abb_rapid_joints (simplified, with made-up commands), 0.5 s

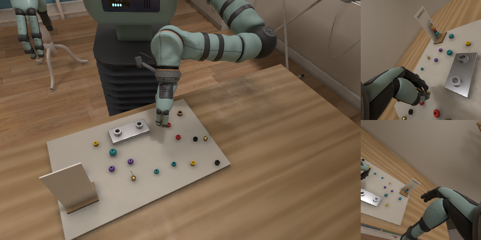R joints 106 78 -65 129 -130 105 -136, 436 -170 1134, 0 0 -100, 100 0 0, 81, tips 13 -10 103, 18 89 104, 3 90 105. L joints 68 44 -59 117 74 -109 110, 492 73 919, -1 0 -100, -100 9 1, 3, tips 13 -31 104, 21 -46 105, 5 -46 105. Torso joints 230. Camera 895 31 1401, -63 14 -76, 13 99 8
T_ROB_R: MoveAbsJ [106.3,77.8,-64.6,129.3,-130.1,105.3,-136.1], v10, fine, tool0;
T_ROB_R: g_MoveTo 80.6;
T_ROB_R: Set_thumb [12.6,-10.3,103.3];
T_ROB_R: Set_index [17.8,89.0,104.3];
T_ROB_R: Set_middle [3.4,89.6,105.3];
T_ROB_L: MoveAbsJ [68.0,43.6,-58.9,117.0,73.8,-109.0,109.6], v10, fine, tool0;
T_ROB_L: g_MoveTo 2.5;
T_ROB_L: Set_thumb [13.0,-31.2,104.2];
T_ROB_L: Set_index [20.6,-46.3,105.3];
T_ROB_L: Set_middle [5.5,-46.3,104.9];
Set_torso [230.1];

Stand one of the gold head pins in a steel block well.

T_ROB_R: MoveAbsJ [106.3,77.9,-64.6,129.3,-130.0,105.3,-136.1], v10, fine, tool0;
T_ROB_L: MoveAbsJ [73.4,33.5,-62.7,114.4,76.9,-117.4,120.6], v150, fine, tool0;
T_ROB_L: g_MoveTo 0.0;
T_ROB_L: Set_thumb [13.0,-35.8,102.9];
T_ROB_L: Set_index [20.0,-44.0,104.5];
T_ROB_L: Set_middle [5.3,-44.6,104.1];
